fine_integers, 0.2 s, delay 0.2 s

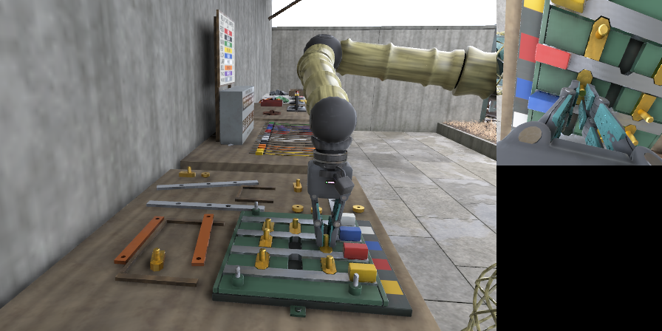R 662 10 47, 0 0 -100, 97 -25 0, 11. Base. Camera 907 664 373, -13 -96 -26, -99 13 1
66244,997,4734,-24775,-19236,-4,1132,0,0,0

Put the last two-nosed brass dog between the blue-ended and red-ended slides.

66245,829,4708,-24776,-19228,3,0,10,1,-3
